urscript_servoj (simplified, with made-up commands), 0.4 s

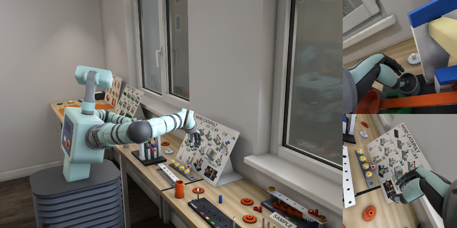R joints 118 106 -102 113 124 -56 12, 502 -349 217, 1 0 -100, 87 50 1, 27, tips 13 20 105, 17 59 105, 4 59 105. L joints 58 62 -56 128 57 -94 134, 508 157 45, 14 -31 -94, -93 -36 -2, 19, tips 13 -24 104, 18 -55 105, 4 -55 105. Torso joints 169. Base. Camera -274 -1656 816, 43 86 -27, 89 -46 -3
right: servoj([2.0646, 1.8508, -1.7812, 1.9664, 2.1558, -0.9841, 0.2027])
right: rq_move(170)
right: set_thumb([0.013, 0.020, 0.105])
right: set_index([0.017, 0.059, 0.105])
right: set_middle([0.004, 0.059, 0.105])
left: servoj([1.0187, 1.0888, -0.9861, 2.2322, 1.0020, -1.6361, 2.3469])
left: rq_move(196)
left: set_thumb([0.013, -0.024, 0.104])
left: set_index([0.018, -0.055, 0.105])
left: set_middle([0.004, -0.055, 0.105])
set_torso([0.169])
set_base([0.000, 0.000, 0.0000])

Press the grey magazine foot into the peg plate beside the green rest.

right: servoj([2.0626, 1.8431, -1.7824, 1.9585, 2.1577, -0.9824, 0.2002])
right: rq_move(171)
right: set_thumb([0.013, 0.019, 0.104])
right: set_middle([0.003, 0.058, 0.105])
left: servoj([0.9973, 1.0718, -0.9982, 2.2135, 0.9618, -1.6167, 2.3399])
set_base([0.000, 0.000, 0.0001])
